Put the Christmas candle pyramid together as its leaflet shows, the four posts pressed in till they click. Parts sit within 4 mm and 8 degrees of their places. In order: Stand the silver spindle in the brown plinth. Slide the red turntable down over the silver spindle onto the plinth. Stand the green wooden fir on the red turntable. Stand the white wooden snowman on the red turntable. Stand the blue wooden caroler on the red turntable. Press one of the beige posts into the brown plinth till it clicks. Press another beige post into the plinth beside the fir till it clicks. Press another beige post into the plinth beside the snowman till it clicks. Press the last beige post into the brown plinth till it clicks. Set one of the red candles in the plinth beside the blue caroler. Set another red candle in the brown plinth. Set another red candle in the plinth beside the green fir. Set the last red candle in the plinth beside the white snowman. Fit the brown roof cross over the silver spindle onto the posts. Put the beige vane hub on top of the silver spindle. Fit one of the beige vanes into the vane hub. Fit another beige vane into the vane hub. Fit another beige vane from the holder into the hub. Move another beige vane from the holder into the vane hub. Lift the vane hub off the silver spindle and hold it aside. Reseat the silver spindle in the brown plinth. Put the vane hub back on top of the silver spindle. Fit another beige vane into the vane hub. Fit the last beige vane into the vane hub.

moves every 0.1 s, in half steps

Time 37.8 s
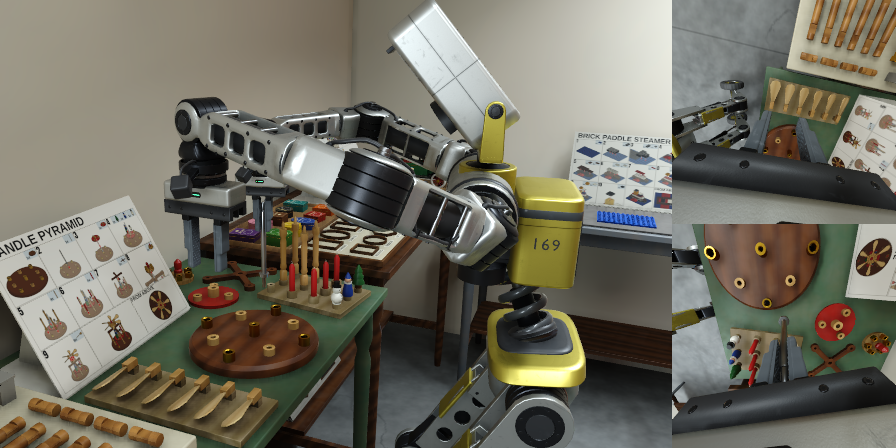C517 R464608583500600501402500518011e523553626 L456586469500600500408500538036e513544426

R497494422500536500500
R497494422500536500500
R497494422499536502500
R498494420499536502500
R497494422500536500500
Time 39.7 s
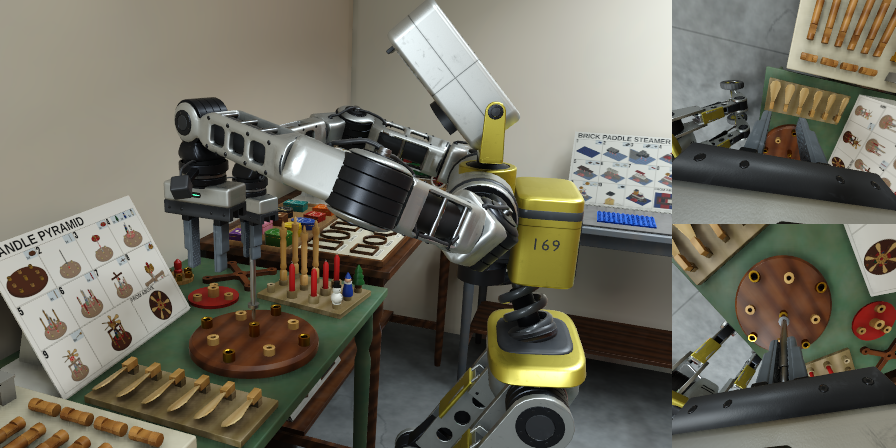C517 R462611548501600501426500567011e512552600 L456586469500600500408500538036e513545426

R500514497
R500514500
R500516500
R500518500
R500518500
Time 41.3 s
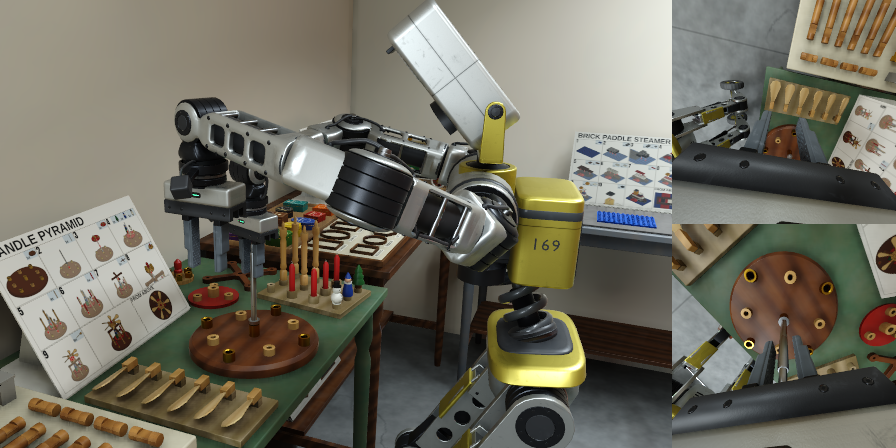C517 R462620548501600501426500567025e510556600 L456586469500600500408500538036e513545426

hold
hold
hold
R500482500
R500462500
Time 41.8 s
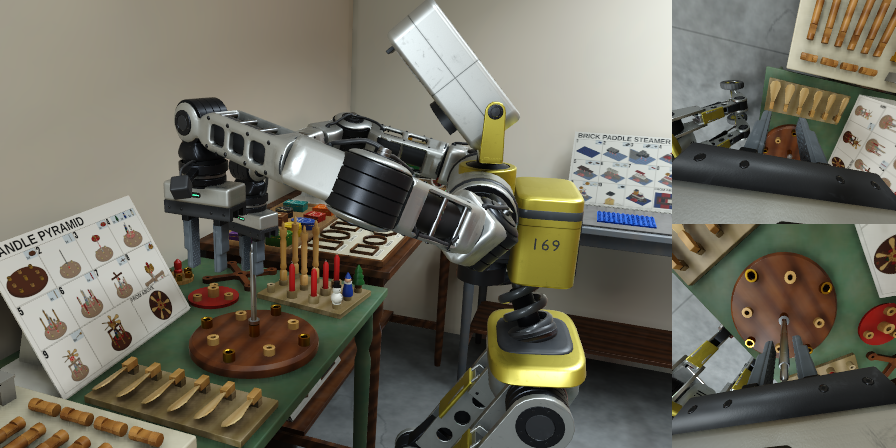C517 R462617548501600501426500567025e511556600 L456586469500600500408500538036e513545426

R500438500
R500420500
R499418502499502502500
R496428505499504502500
R492452514496508502500e511474506
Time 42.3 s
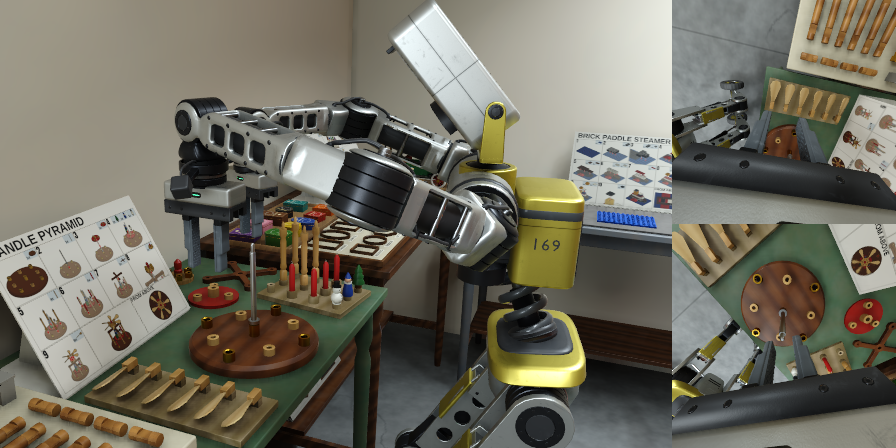C517 R462597549499600500427500569025e513547599 L456586469500600500408500538036e513545426

R488478519494512505503
R485502526494518508500
R481518531493522510504
R476532537490526513500
R473540545488528516500
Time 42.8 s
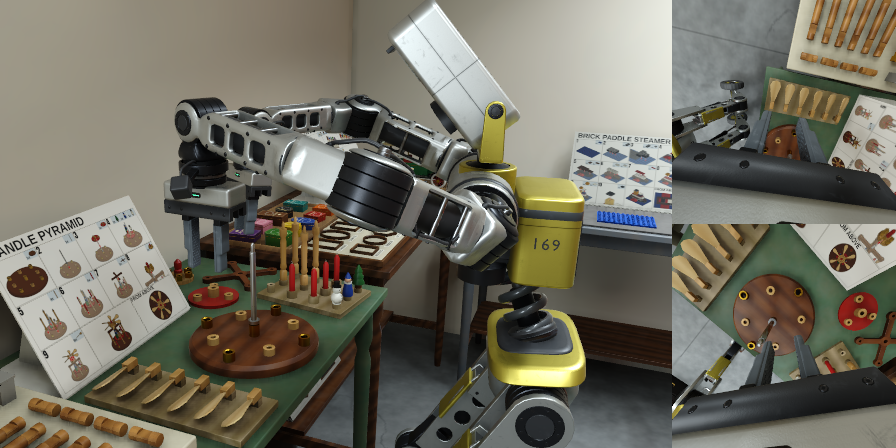C517 R456601557489599493443500582029e516547608 L456586469500600500408500538036e513544426

R472542549488530516500
R472542549491532516504
R471542548492532517500
R471542548493530520500
R472540549493530520500
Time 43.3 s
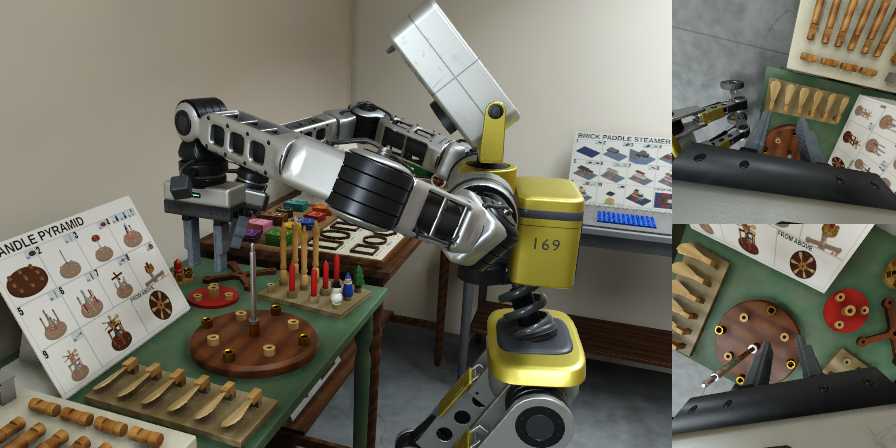C517 R448612571470595490469500595033e520552621 L456586469500600500408500538036e513544426

R471540551494530518504
R471542551497532518500
R471540551498532519500
R473540552500530520500
R472540554500530520503
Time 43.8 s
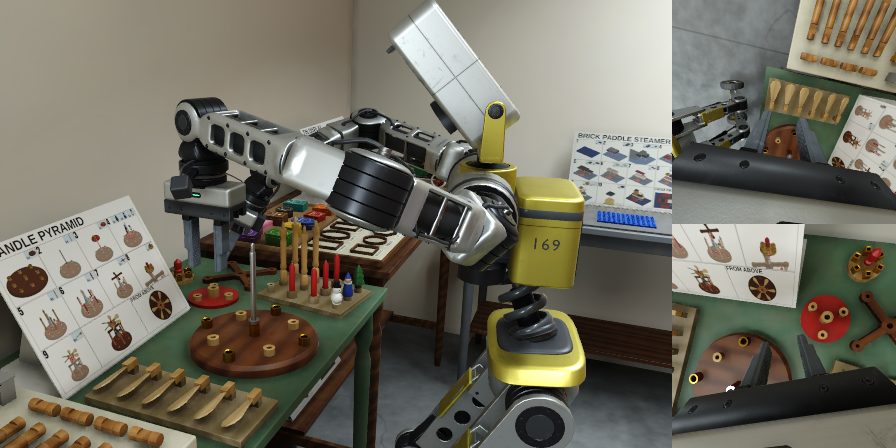C517 R440624585452588500499500600040e522556628 L456586469500600500408500538036e513544426

R472540554500532520500
R472538554501532521500e497514500
R473540555503532520500
R473538555504532518504
R474538553507530518500
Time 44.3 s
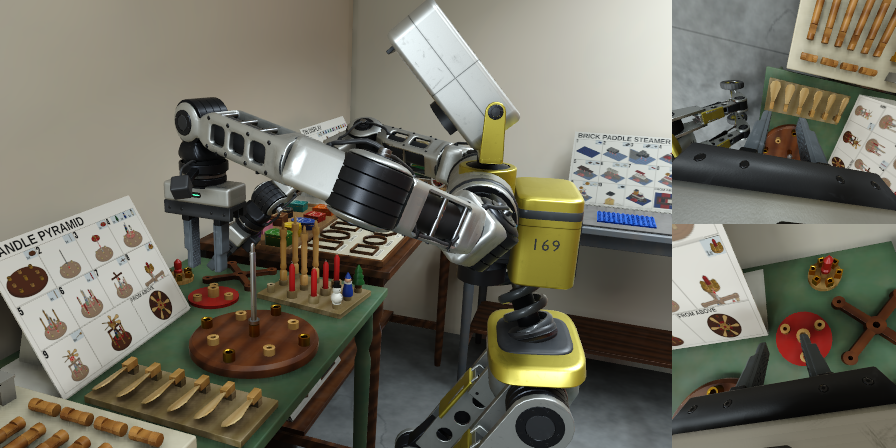C517 R433635601439577518529500596044e521562628 L456586469500600500408500538036e513545426

R477536550507528518500
R481538541506524515500
R487538533504520511500
R491534521502512507500
R497528508
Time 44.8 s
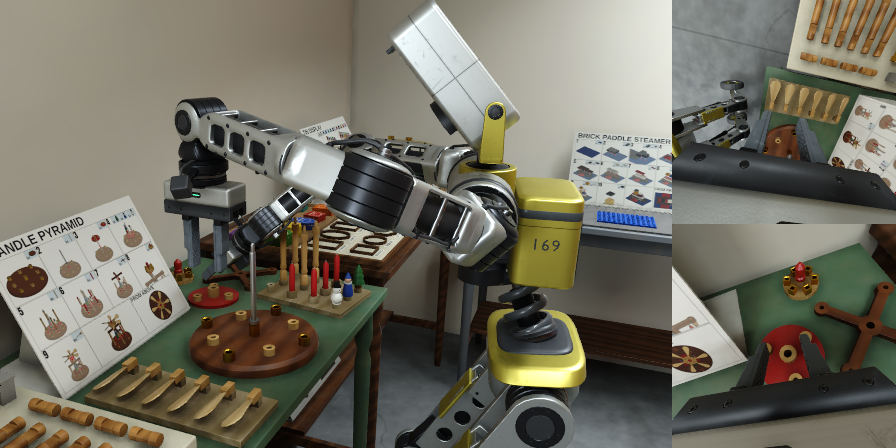C517 R429645610436570532545500589044e518571625 L456586469500600500408500538036e513545426

R499516502
R500506500
hold
hold
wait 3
R500510500
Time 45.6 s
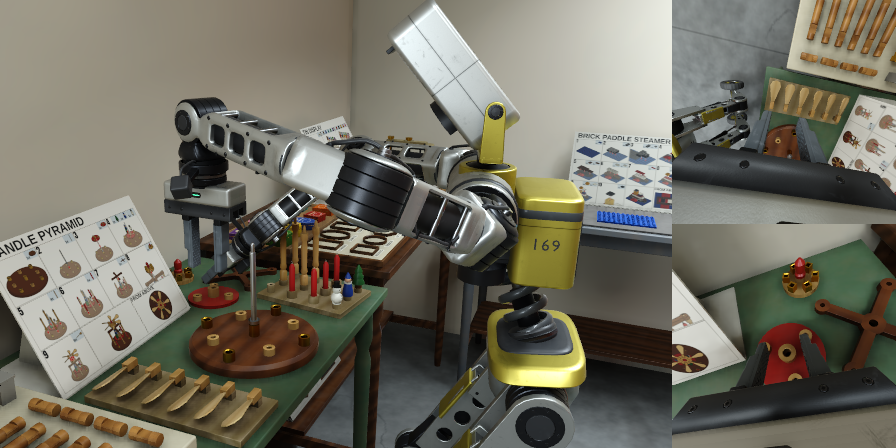C517 R429646610436570532545500589044e518573624 L456586469500600500408500538036e513545426

R498522499502500501500
R498534499e493516487
R500538500
R500532500
R500522500
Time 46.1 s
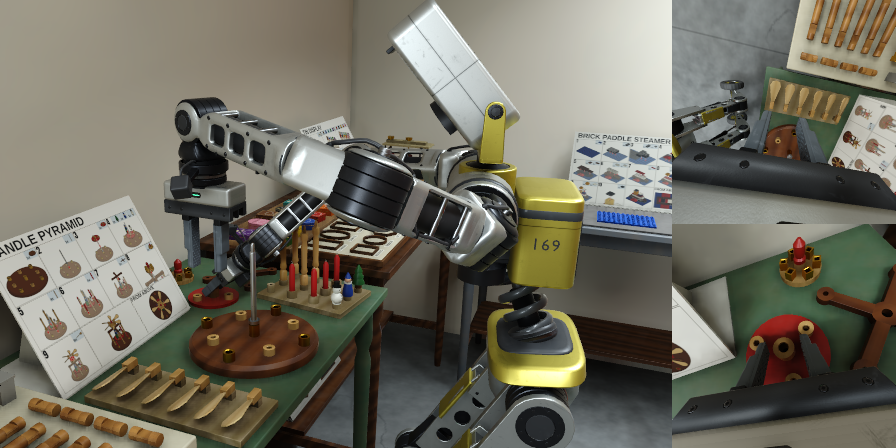C517 R428655610436569533545500589044e517578622 L456586469500600500408500538036e513545426

R500510500
hold
hold
R500500500500500500460
R500500500500500500460
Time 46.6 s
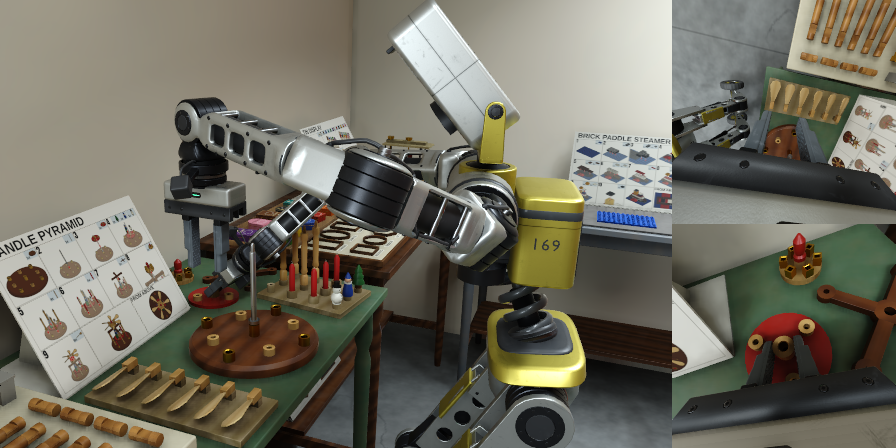C517 R428656610436569533545500589027e517579622 L456586469500600500408500538036e513545426

R500500500500500500473
hold
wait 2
R500484500
R500464500
R500440500
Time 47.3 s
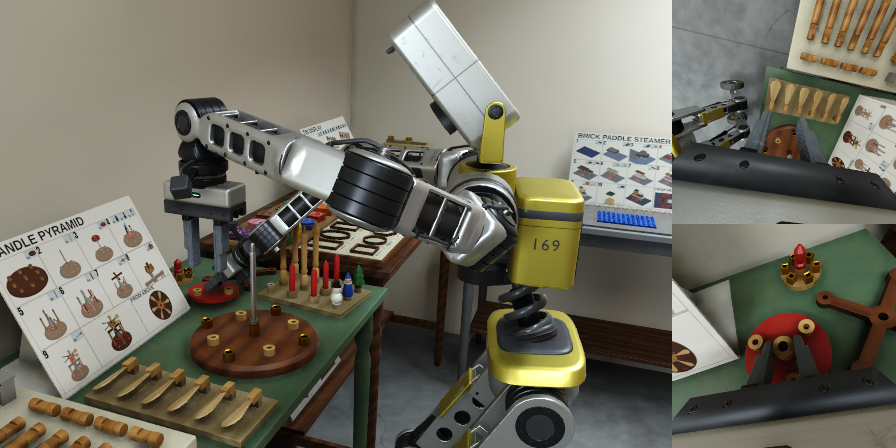C517 R429651610436569533545500589027e517576623 L456586469500600500408500538036e513545426

R500422500
R498412499e510444513
R501412498e508446509
R504422495e509450504
R506430489e509456502
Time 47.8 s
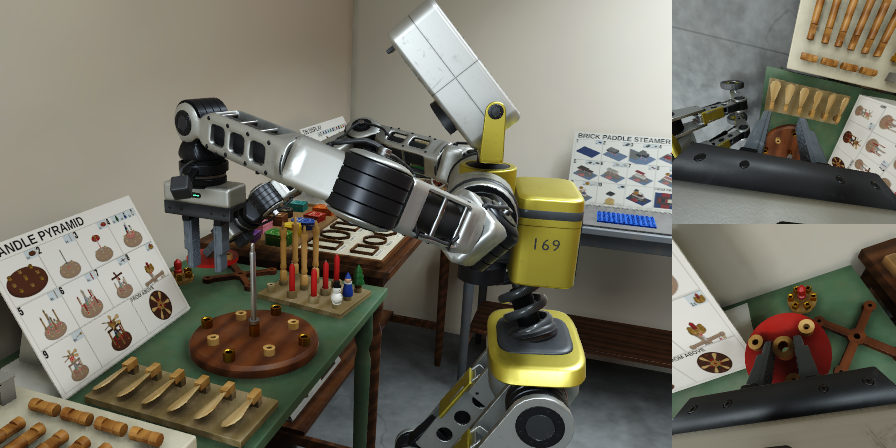C517 R429628609436569533545500589027e520562626 L456586469500600500408500538036e513545426

R509436482e509464502
R513440473
R520448465
R523452457
R527458448500498500500
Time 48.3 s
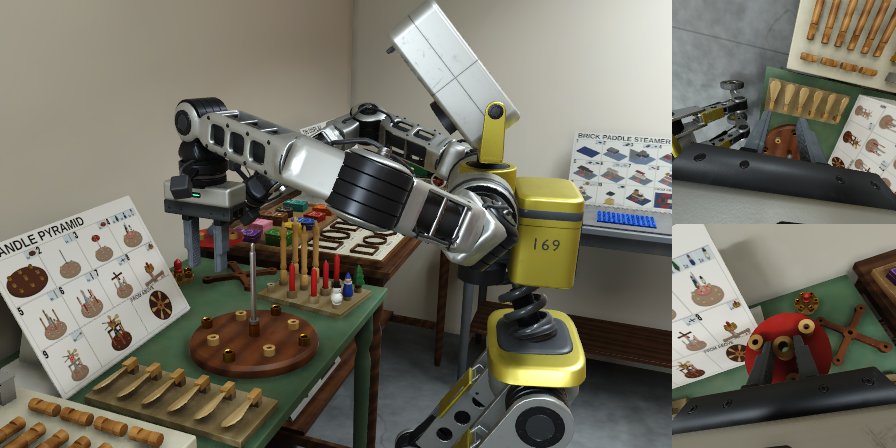C517 R434613599435569532545500589027e522553626 L456586469500600500408500538036e513544426

R532462439
R536462430500498500500
R541458420e496464466
R545458418501498498500
R543458417
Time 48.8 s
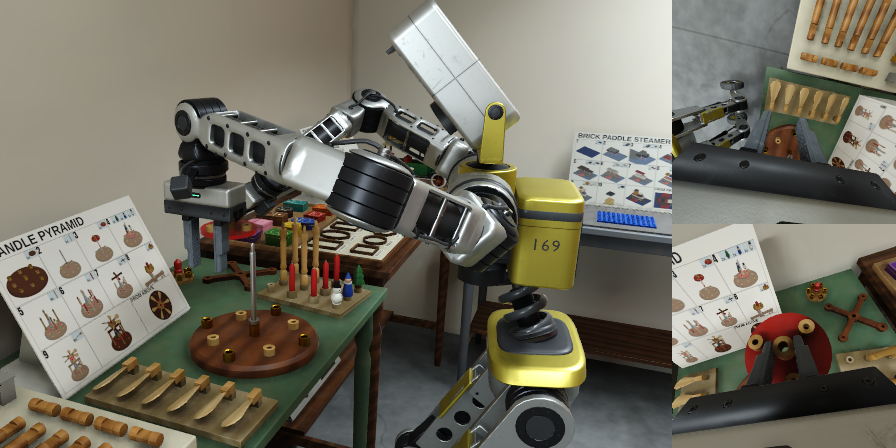C517 R444602581435569531543500590027e521544619 L456586469500600500408500538036e513545426

R542460419500498500500
R543460417
R544460420498498499500
R540462425
R534474436500498500500e500476454
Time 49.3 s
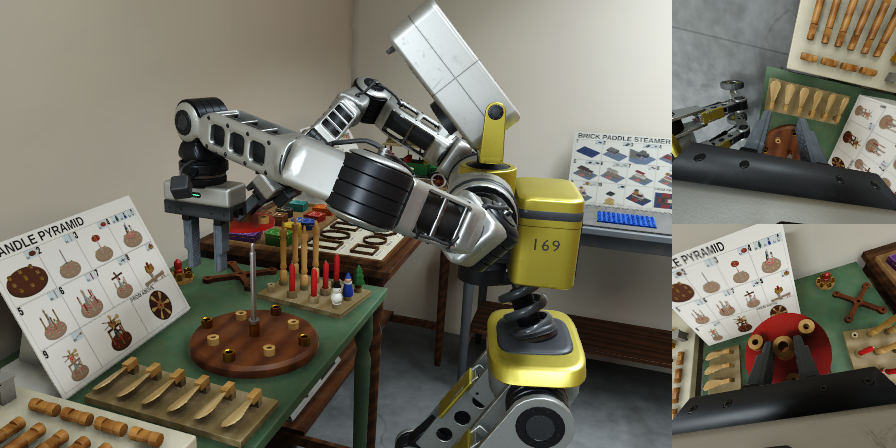C517 R456591558435569530542500591027e520537606 L456586469500600500408500538036e513545426

R527486448
R521508463
R514524475
R507532485
R503528492
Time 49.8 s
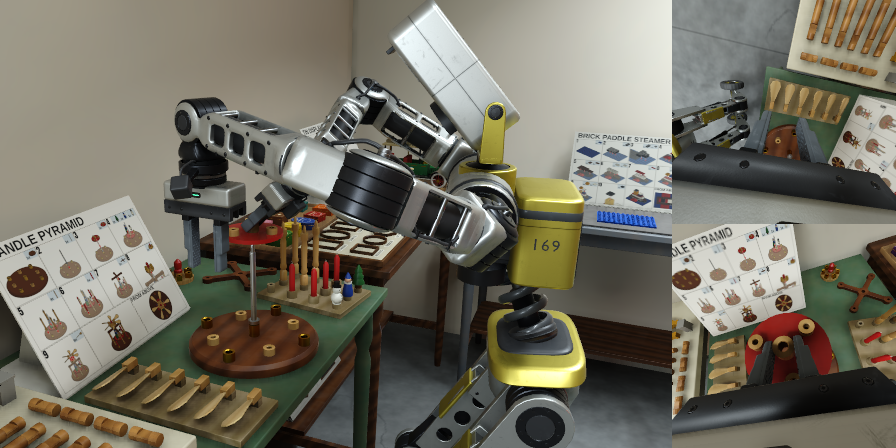C517 R461595549434569530541500591027e518537599 L456586469500600500408500538036e513545426

R501518498
hold
hold
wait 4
R500506500
R500514500500498500500
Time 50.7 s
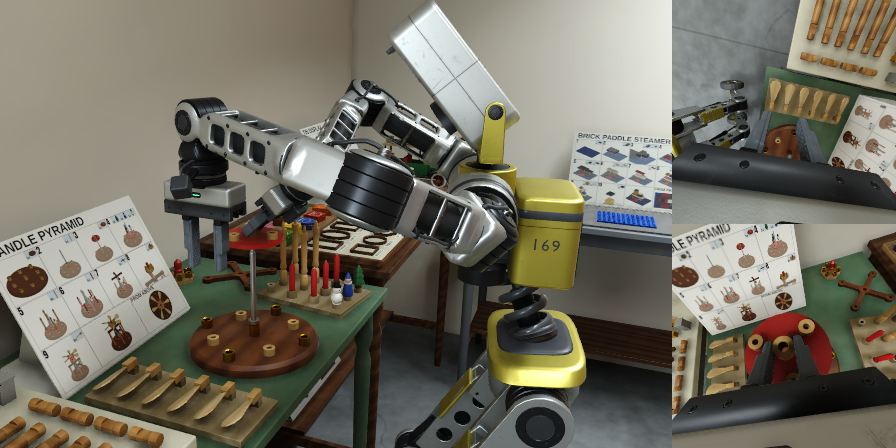C517 R461596549434569530541500591027e517538598 L456586469500600500408500538036e513545426

R501518498
R502518501
R502522501
R500524500
R498528499
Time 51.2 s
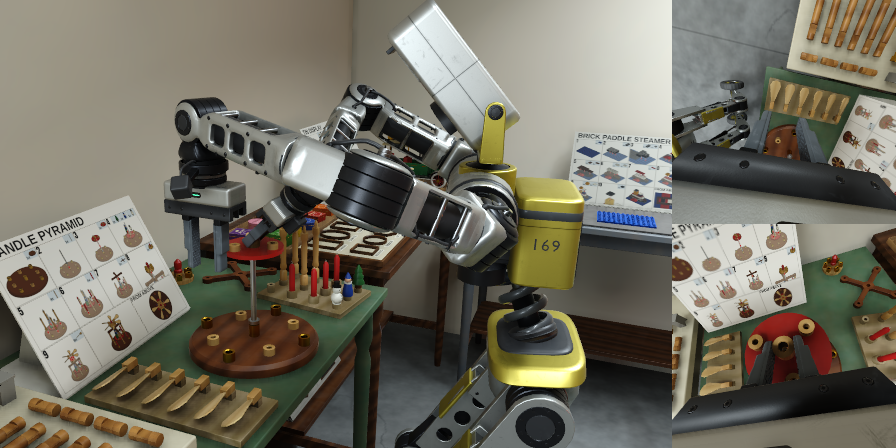C517 R461603549434569529540500591027e516541598 L456586469500600500408500538036e513545426

R500534500
R500544500
R500554500
R500562500e485528486
R500566500e487530485
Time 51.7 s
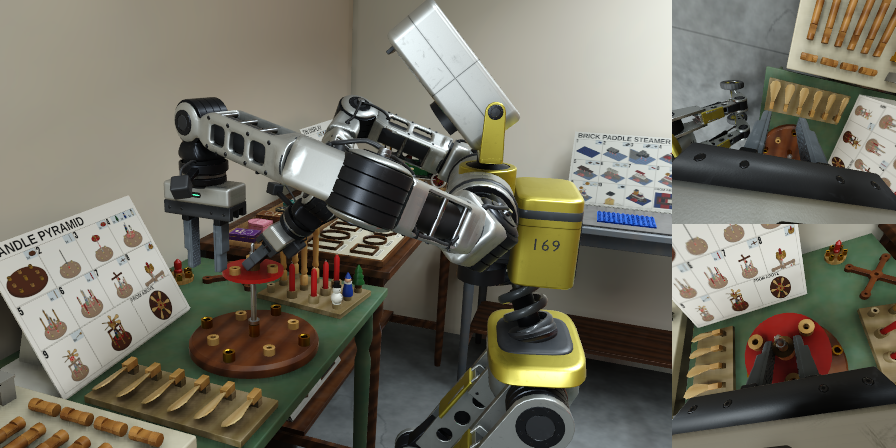C517 R461616549434569529540500591027e513547596 L456586469500600500408500538036e513544426

R500566500e487534485
R500566500
R500564500
R501560498
R500546500
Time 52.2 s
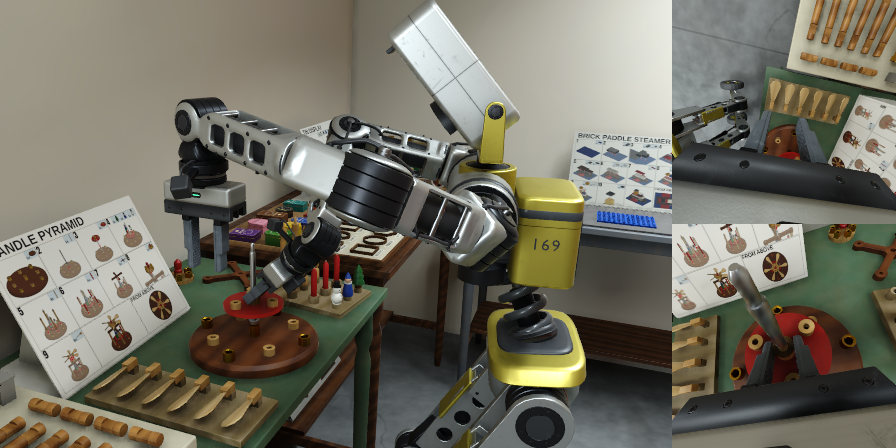C517 R461634549434569529540500591027e509558592 L456586469500600500408500538036e513545426

R502534501
R500524500
R500518500
hold
R501502498
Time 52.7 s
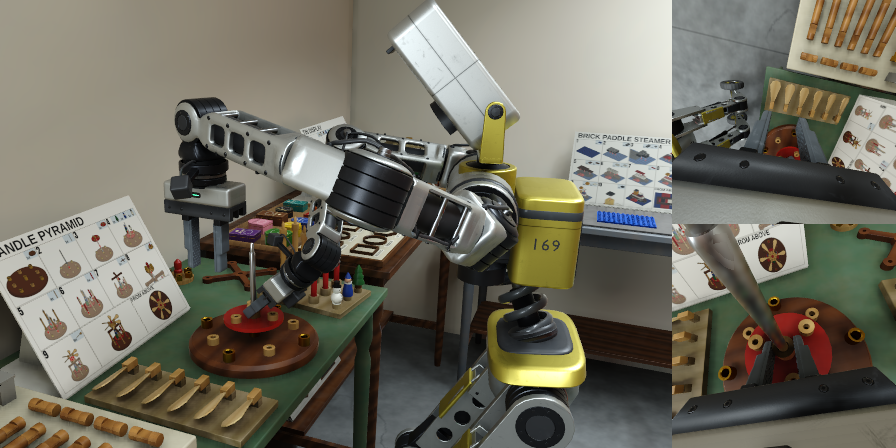C517 R461640549434569529540500591027e508562591 L456586469500600500408500538036e513545426

hold
hold
hold
R500502500500500500511
hold
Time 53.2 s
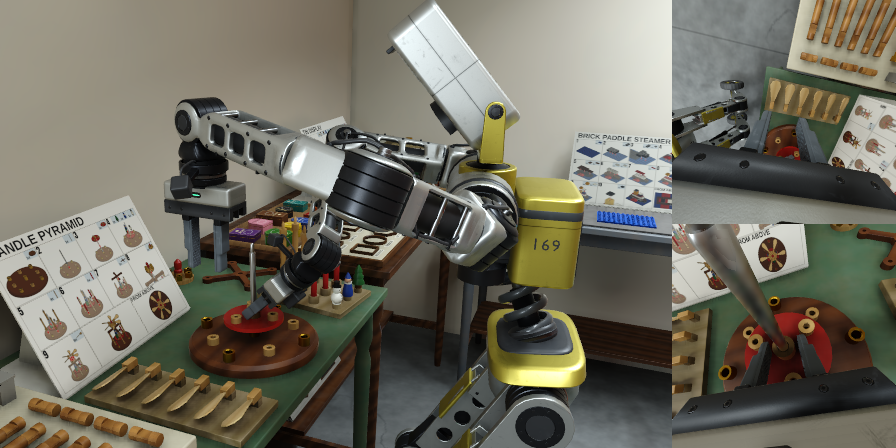C517 R461641549434569529540500591038e508562591 L456586469500600500408500538036e513545426

hold
hold
hold
hold
R500482500
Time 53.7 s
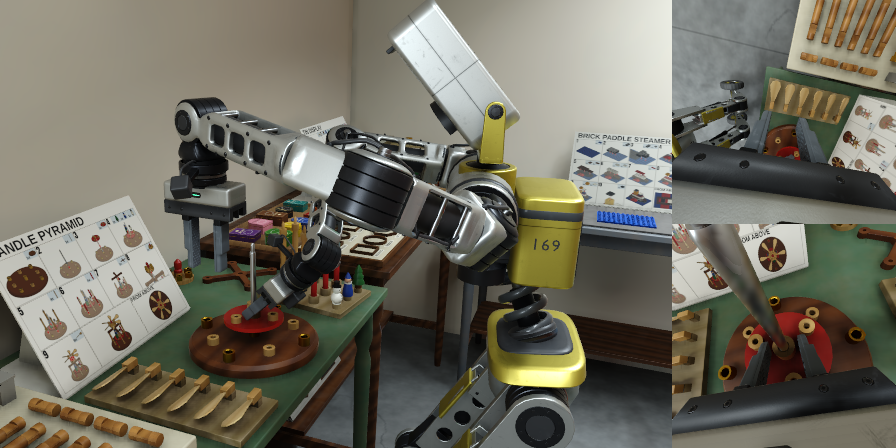C517 R461640549434569529540500591038e508562591 L456586469500600500408500538036e513545426

R500462500
R502438501e510456510
R500420500e515444514
R500410500e518444516
R499406502e519446517
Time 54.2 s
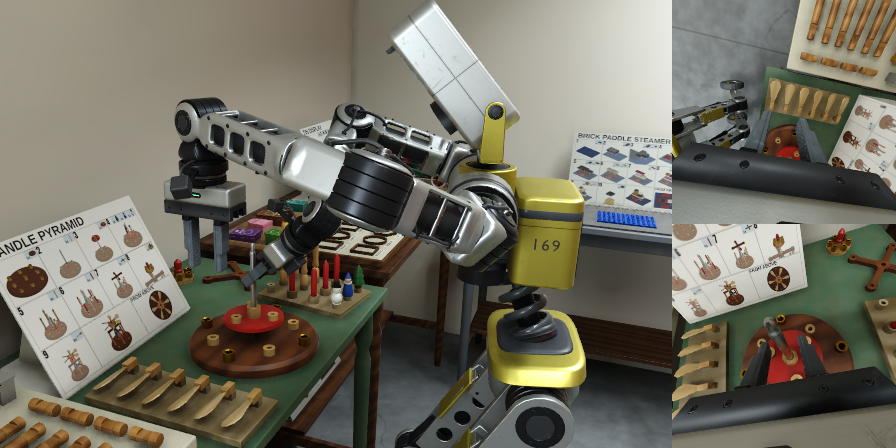C517 R461620549434569529540500592038e511550595 L456586469500600500408500538036e513545426

R500406500e521450516
R500410500e522454514
R502422504500502497500e522460514
R506436509
R513452515498504496500
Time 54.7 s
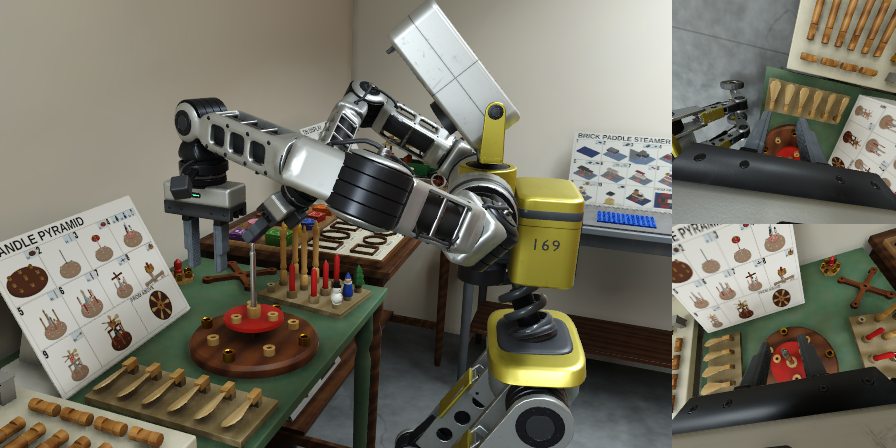C517 R462598550435570529541500591038e517538599 L456586469500600500408500538036e513545426

R519466522496506492500
R524480531494508491500
R531496539496510489503
R538512546493510487500
R544526554491512486503
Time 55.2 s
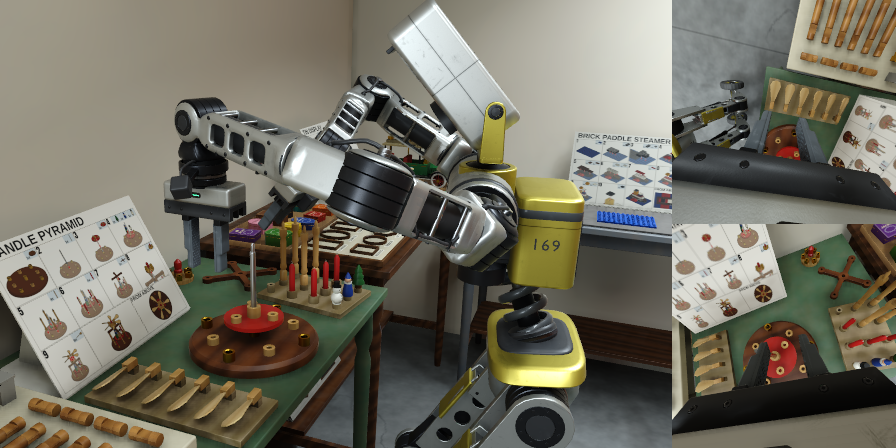C517 R471597560446578530549501587042e521536609 L456586469500600500408500538036e513545426

R553538563489516482500
R559546571489518479500
R563548573487518477500e533522573
R563548573486518479504e540524576
R564548571485518481500e546530578
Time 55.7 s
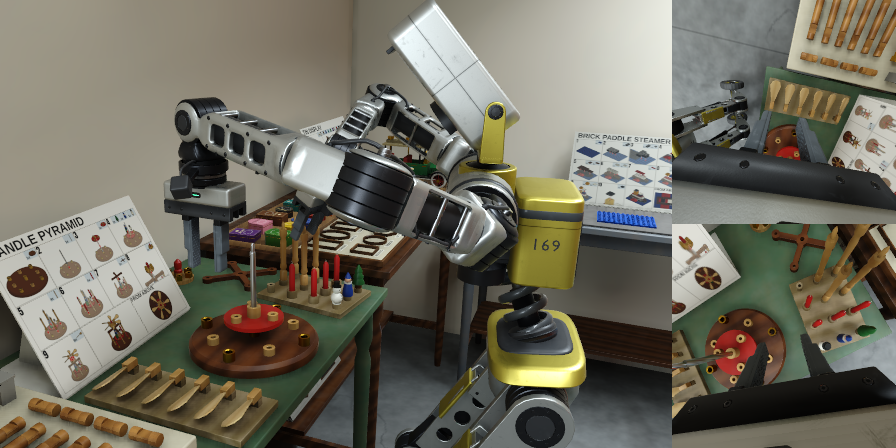C517 R488609580467590526563500578046e530542629 L456586469500600500408500538036e513545426

R564548571485518481500
R564548571483518479500
R563546573483518479503
R561546572483518482500
R562546570482518484500
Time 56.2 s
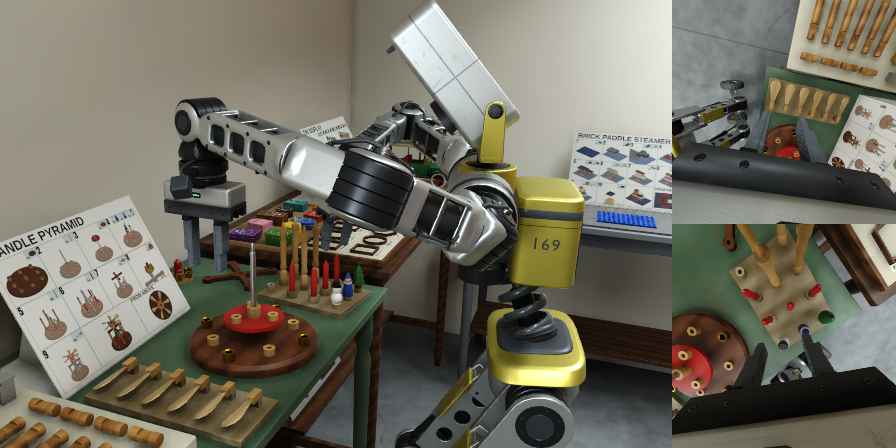C517 R505622600487598514575500566049e548554650 L456586469500600500408500538036e513544426

R561544569482518484500
R559544565482518484503
R549544555484514488500
R536542542489510491500
R522536524495506494500
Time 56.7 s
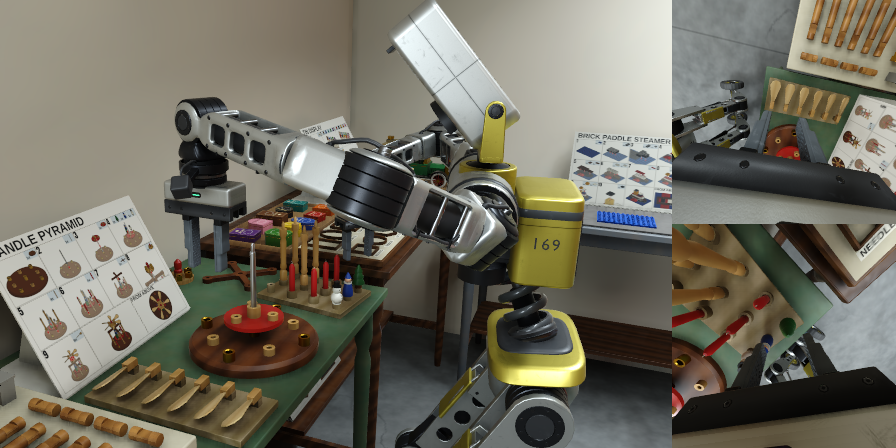C517 R518634615499600500583500555052e573567660 L456586469500600500408500538036e513544426

R508528509
R500516503
hold
hold
hold
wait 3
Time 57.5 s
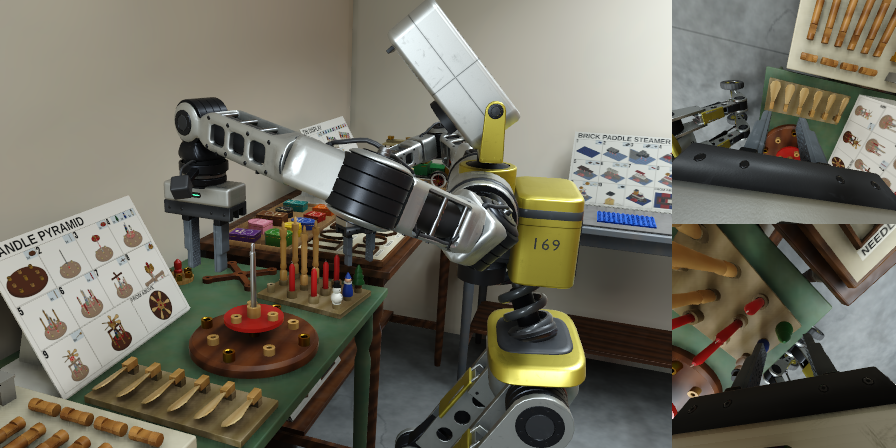C517 R519637615500600501583499555052e574568660 L456586469500600500408500538036e513544426

R500516500497502500500
R500534500e496500499
R502550501
R500556500
R501550498
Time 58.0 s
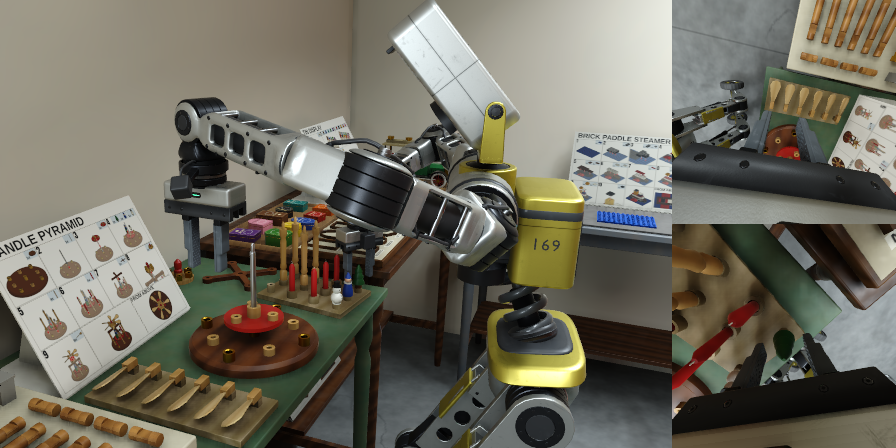C517 R519649615500600499584500554052e571570660 L456586469500600500408500538036e513545426

R498534499
R500516500
hold
R500500500
R500500500500500500460
